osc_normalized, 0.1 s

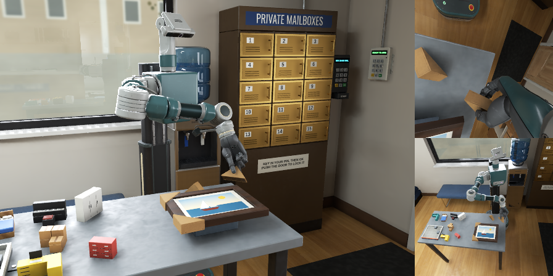R 538 -31 81, 75 -37 -54, -24 61 -75, 22, tips 15 26 124, 24 63 126, 6 64 125, -10 43 56, -22 42 51. Base. Camera 1413 -803 479, -78 58 -23, 60 80 0

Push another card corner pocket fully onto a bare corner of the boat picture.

[0.040, 0.000, -0.015, -0.091, -0.042, 0.024, 0.84, 0.000, 0.000, 0.000, 0.000, 0.000, 0.000, 0.000, 0.000, 0.000, 0.000, 0.000, 0.000, 0.000, 0.000, 0.000, 0.000, 0.000, 0.000]
